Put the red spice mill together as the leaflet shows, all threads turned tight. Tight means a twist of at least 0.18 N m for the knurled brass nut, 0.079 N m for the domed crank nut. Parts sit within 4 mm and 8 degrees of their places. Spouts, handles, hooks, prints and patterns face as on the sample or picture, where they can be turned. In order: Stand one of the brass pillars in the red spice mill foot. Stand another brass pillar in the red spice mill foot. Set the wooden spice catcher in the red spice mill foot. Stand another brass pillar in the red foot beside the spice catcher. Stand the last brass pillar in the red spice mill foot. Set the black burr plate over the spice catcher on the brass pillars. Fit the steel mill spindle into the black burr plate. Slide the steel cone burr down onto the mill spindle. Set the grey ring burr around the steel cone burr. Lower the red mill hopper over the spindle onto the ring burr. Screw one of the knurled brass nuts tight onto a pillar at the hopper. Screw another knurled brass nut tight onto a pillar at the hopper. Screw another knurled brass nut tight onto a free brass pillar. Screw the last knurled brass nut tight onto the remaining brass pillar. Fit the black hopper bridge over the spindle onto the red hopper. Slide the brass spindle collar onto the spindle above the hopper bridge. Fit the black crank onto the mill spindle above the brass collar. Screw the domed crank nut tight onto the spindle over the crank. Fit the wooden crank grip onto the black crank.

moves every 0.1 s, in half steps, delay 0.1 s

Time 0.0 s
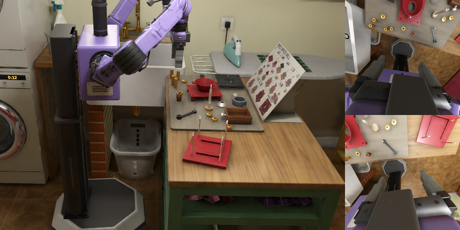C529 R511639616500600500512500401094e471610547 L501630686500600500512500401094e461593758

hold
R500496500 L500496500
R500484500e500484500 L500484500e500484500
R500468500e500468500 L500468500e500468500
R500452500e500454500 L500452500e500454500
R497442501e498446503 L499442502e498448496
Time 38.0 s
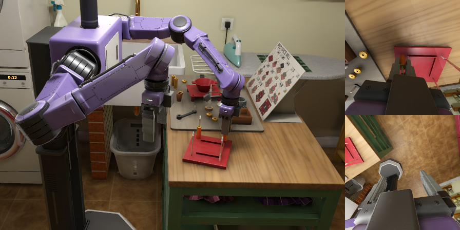C529 R495638479500600500469500405094e424621456 L563698578500600500458500409017e514612640

hold
hold
hold
L500502500500500500510
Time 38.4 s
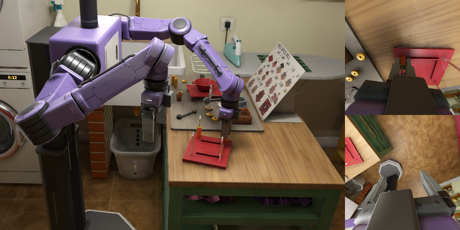C529 R495638479500600500469500405094e424621456 L563700578501600500458500409017e514613639

L500502500500500500507
hold
hold
L497496501
L497484501
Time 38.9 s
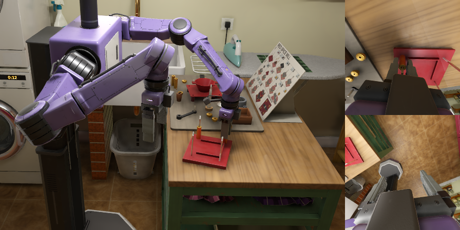C529 R495638479500600500469500405094e424621456 L563700578500600500458500409024e514614639

L500466500
L502438501
L502418501e497460515
L501404503e497456515
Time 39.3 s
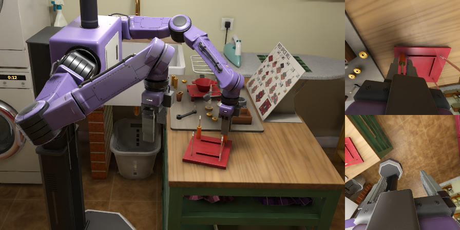C529 R495638479500600500469500405094e424621456 L563695578501600500458500409024e514610640

L502408511502498501500
L513440542502492501500
L526480580499484502500
L537512614499476502500e501498578
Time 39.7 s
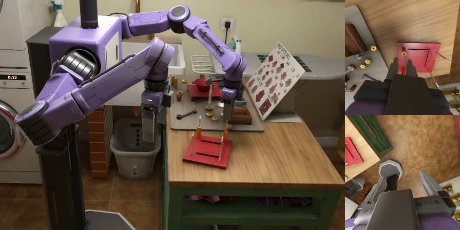C529 R495638479500600500469500405094e424621456 L563679580501600500460500408024e513602644

L542528632499472502500e499508584
L543534637500472500500e497512580
L543534637502472501500e493514572
L542532634502472501500e493520565
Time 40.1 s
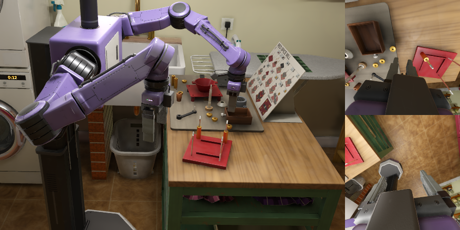C529 R495638479500600500469500405094e424621456 L571682603500600499475499403024e513602659

L544532636502470501500e490520558
L542532634500472500500e490524554
L539534628501474498500e492526545
L530540592501480498500
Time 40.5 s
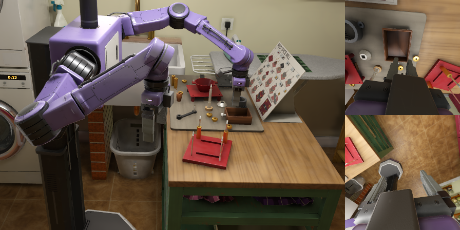C529 R495638479500600500469500405094e424621456 L579688627500600500494500400024e512606670

L517542550
L506532516
L501518503
hold
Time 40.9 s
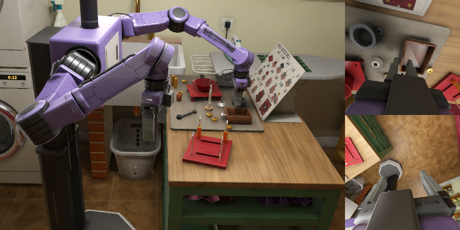C529 R495638479500600500469500405094e424621456 L583695640500600500502500400024e511611673

hold
hold
hold
hold
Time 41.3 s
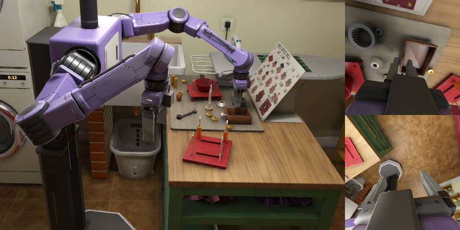C529 R495638479500600500469500405094e424621456 L583696640500600500502500400024e512611673

hold
L498518499500498500497
L498534499
L498548499
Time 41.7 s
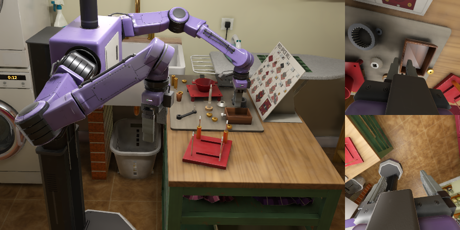C529 R495638479500600500469500405094e424621456 L583697640500600500503500400021e512611673

L501544498
L500530500
hold
hold
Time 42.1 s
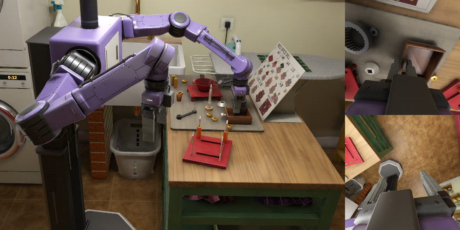C529 R495638479500600500469500405094e424621456 L583705640500600500503500400021e513615671

hold
L500500500
L500500500500500500479
hold
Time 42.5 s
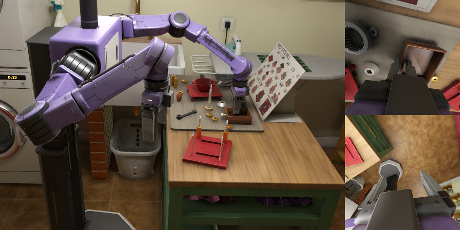C529 R495638479500600500469500405094e424621456 L582705640500600500503500400021e512615671

L500500500
hold
L500498500
L500484500
L500466500
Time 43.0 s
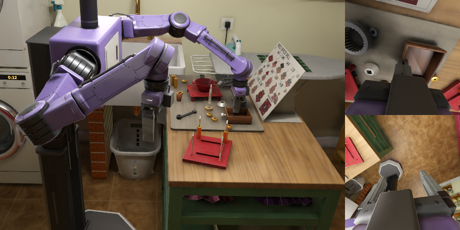C529 R495638479500600500469500405094e424621456 L583705640500600500503500400004e513615671

L500440500e496472514
L500422500e491464518
L498412499e492460516
L496414495
